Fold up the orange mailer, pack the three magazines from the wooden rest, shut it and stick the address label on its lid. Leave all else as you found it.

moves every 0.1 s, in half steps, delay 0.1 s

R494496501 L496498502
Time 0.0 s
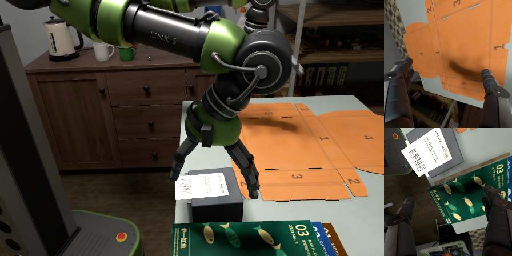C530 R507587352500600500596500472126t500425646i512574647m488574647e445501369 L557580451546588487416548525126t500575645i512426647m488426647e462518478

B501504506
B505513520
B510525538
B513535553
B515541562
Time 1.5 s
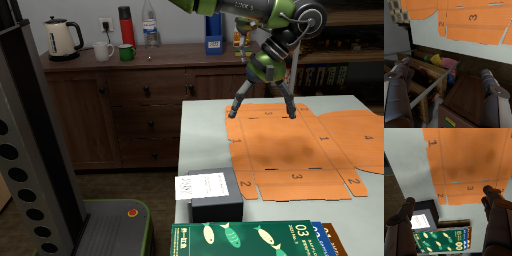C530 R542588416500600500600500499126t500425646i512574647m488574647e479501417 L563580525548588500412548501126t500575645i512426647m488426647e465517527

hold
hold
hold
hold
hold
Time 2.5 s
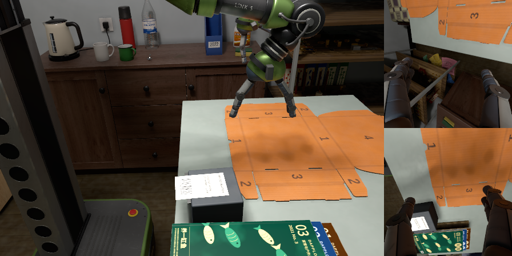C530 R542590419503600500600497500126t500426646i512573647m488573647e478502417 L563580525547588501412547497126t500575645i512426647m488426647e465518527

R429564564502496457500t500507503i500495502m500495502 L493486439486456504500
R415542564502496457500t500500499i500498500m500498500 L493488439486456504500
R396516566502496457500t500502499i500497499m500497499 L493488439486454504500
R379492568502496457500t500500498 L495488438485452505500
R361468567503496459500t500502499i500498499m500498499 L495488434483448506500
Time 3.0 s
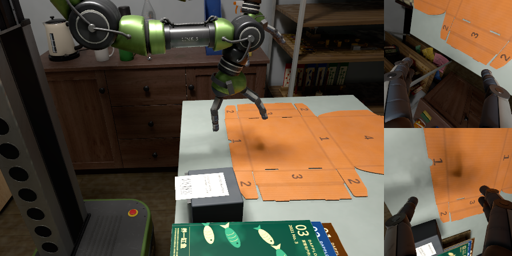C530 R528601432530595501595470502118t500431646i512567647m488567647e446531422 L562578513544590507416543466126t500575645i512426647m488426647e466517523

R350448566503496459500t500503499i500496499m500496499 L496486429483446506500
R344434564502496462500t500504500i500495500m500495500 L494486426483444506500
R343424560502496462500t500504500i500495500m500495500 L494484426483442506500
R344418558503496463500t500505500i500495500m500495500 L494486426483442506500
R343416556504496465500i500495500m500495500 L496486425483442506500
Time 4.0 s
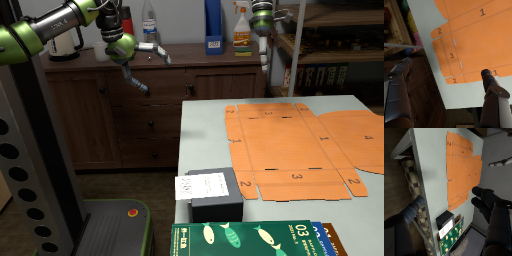C530 R468573456573569505568427505087t500447646i512551647m488551647e379538398 L561573485528595514465523409126t500575645i512426647m488426647e468513513

R426460530t500511500i500488500m500488500 L495488434483448506500
Rt500511500i500488500m500488500 L496486431483446506500
Rt500512500i500488500m500488500 L496486429483444506500
Rt500512500i500488500m500488500 L496486429482442504500
Rt500512500i500488500m500488500 L495486427482442504500
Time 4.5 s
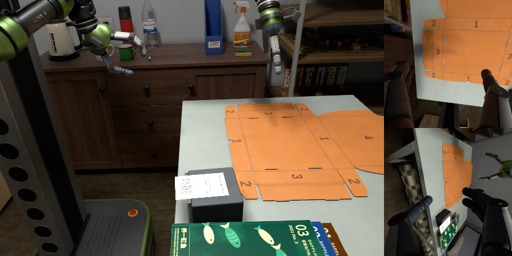C530 R457566461578562506561421505050t500465646i512532647m488532647e383535384 L561571469518598511504510401126t500575645i512426647m488426647e467512507

Rt500511500i500495500m500495500 L495488438485450505500
Rt500506500i500495500m500495500 L496490458490468502500
Ri500499500m500499500
Rt500506498i500493499m500493499
Rt500503499i500499500m500499500
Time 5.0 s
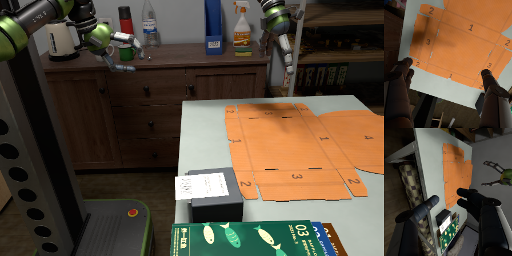C530 R457566461578562507562421505032t500475646i512524646m488524646e383535384 L560569461514599508526504403126t500575645i512426647m488426647e466512503

Rt500507498i500495499m500495499
Rt500498501i500501501m500501501
Rt500498501i500501500m500501500
R496498502 L496498502
R495498503i500501500m500501500 L495498503
hold
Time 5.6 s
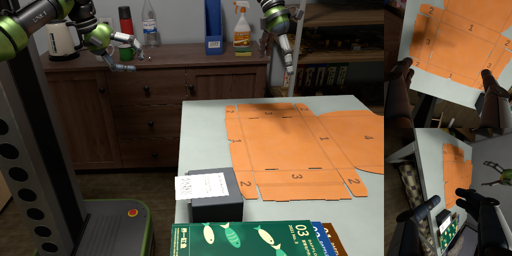C530 R457566461578562507562421505029t500476645i512523646m488523646e383535384 L560569461514599508526504403126t500575645i512426647m488426647e466512504

hold
hold
hold
R496504502 L496502502
R498514501e498516501 L498512501e502512499
R498528501e498530501 L496526502e502528499
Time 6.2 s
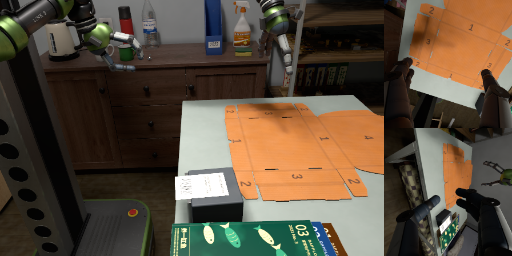C530 R456567461578562507561421505029t500476645i512523646m488523646e383535384 L560570461514599508526504403126t500575645i512426647m488426647e466513504

R498544501e498546501 L498542501e502542499
R498556501e498552501 L499554503e502550499
R498566501e499554498 L499564503e504552498
R496564502e500556500 L499562503e502552499
R496560502e500556500 L496558502e502554499
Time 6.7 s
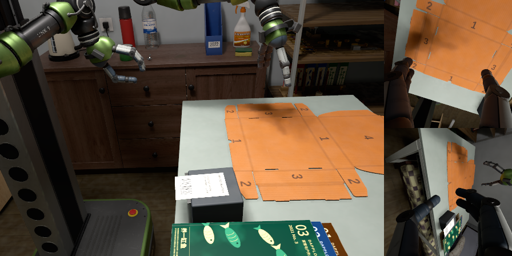C530 R457576461578562507561421505029t500476645i512523646m488523646e383542384 L560580461514599508526504403126t500575645i512426647m488426647e466520504

R496554502e500556500 L496554502e502554499
R498556501e498556501 L496556502e502554499
R498552501e499556503 L498552501e502552499
R499554503e499556503 L498554501e502552499
R499552503e499556503 L498550501e502552499
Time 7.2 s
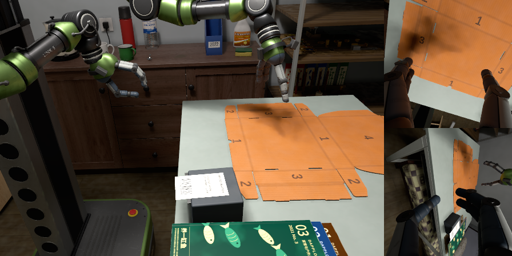C530 R456589461578562507561421505029t500476645i512523646m488523646e383556384 L560592461514599508526504403126t500575645i512426647m488426647e466534504

R499554503e499556503 L498552501e502552499
R498554501e498556501 L496554502e502554499
R498554501e498556501 L496554502e502554499
R498552501e500556500 L498552501e502554499
R498552501e500556500 L498552501e502554499
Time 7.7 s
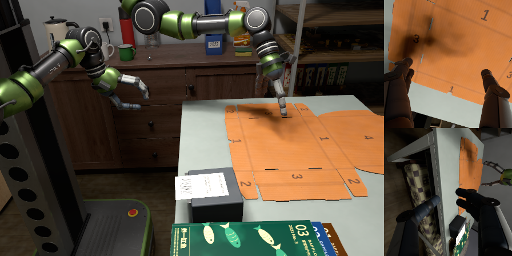C530 R456600461578562507561421505029t500476645i512523646m488523646e383567384 L560603461514599508526504403126t500575645i512426647m488426647e466545504

R496554502e500556500 L498554501e502552499
R496554502e500556500 L498552501e502552499
R496552502e501556502 L498552501e502552499
R498546501e499556503 L498544501e502554499
R498536501e500552504 L498534501e502548499
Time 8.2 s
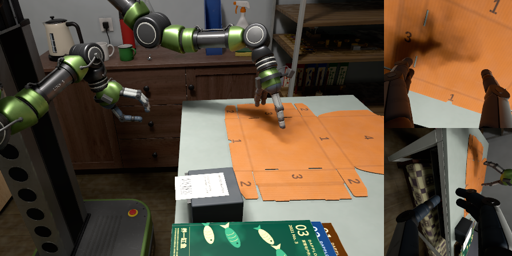C530 R456610461578562507561421505029t500476645i512523646m488523646e383575384 L560613461514599508526504403126t500575645i512426647m488426647e466553504

hold
hold
hold
L497500504
hold
hold
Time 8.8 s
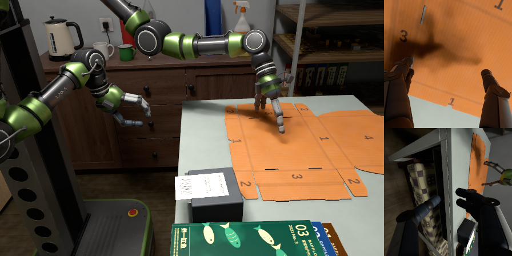C530 R456613461578562507561421505029t500476645i512523646m488523646e383582384 L560616461514599508526504403126t500575645i512426647m488426647e466560504

L498500501
R498502501 L502508499
R498506501 L512532497502500495500
R500508500 L519554493503500492500
R501512502 L517568494502500490500
R501512502 L513560505
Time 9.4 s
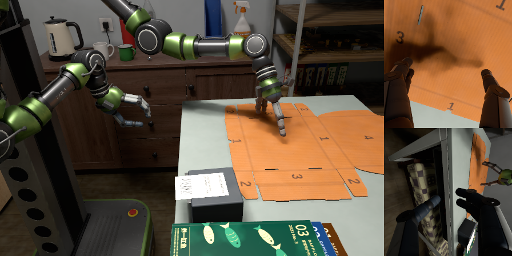C530 R456614461578562507561421505029t500476645i512523646m488523646e383582384 L561620461516598509526504403126t500575645i512426647m488426647e467558503

R499514503 L506538532
R498512501 L504518560
R500512500 L499514582
R503512501500498500500 L496512590t500496502
R503512501 L492512592t500494503
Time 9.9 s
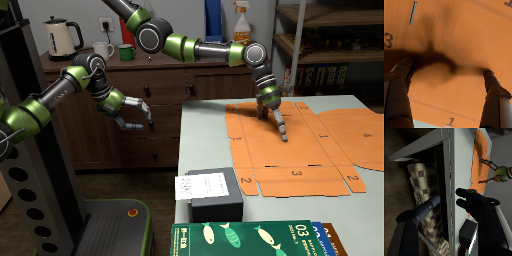C530 R456616461579562507561421505029t500476645i512523646m488523646e382581384 L564627468520598508525503403126t500579643i512426647m488425646e467560507

R501512502 L483512590t500493503
R501512502 L469512585502498504500t500492504m500502501
R501512502 L454512577501498506500t500491504
R501512502 L437512563t500490504m500503501
R501512502 L425512546502500508500
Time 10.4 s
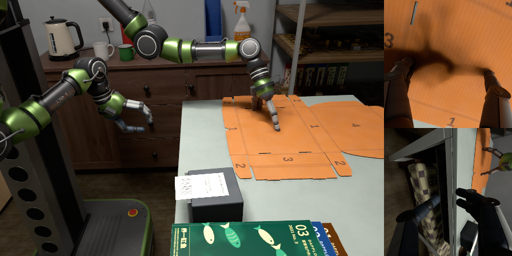C530 R457619461578562507561421505029t500476645i512523646m488523646e382581384 L560627484519598508526503403126t500579644i512426647m488424646e459568515

R498512501 L414512534501500511500t500489504m500504502
R500512500 L409514523501500511500
R500512500 L407514515501500511500t500490504m500505502
R501512502 L408514510503500512500
R501512502 L406514507503500512500m500507502
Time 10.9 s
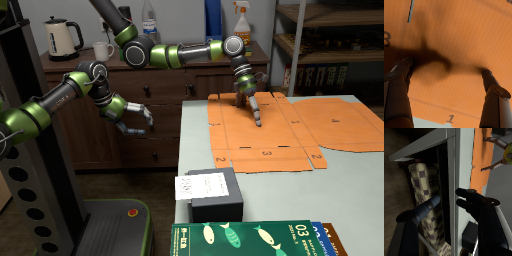C530 R457621461578562507561421505029t500476645i512523646m488523646e382581384 L546627489515599506526501404126t500576645i512426647m488423646e449576519

R501512502 L405514505503500512500
R500512500 L405514505503500512500m500506502
R500512500 L405514505503502512500t500490504m500506503
R500512500 L404514503503502512500m500506503
R500512500 L404514503501502513500
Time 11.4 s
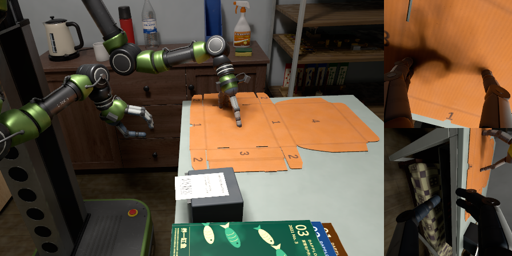C530 R458624461578562507561421505029t500476645i512523646m488523646e381581384 L528627489510599504527501404126t500576645i512426647m488425646e433584521

R500512500 L404516503502500514500
R500512500 L404516503
R502512499 L406516502503500512500m500507502
R502512499 L404516503503502512500
R500512500 L404516503504502514500
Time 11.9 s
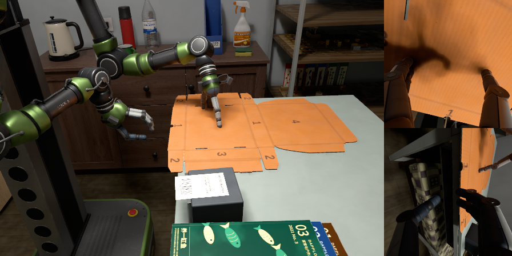C530 R458627461578562507561421505029t500476645i512523646m488523646e381581384 L511627489505600503527501404126t500575646i512426647m488426647e420587523

R501512502 L413516503504502514500
R501514502 L437516503
R501512502 L464516504
R502512499 L486516504m500505502
R502510499 L495516503t500490503
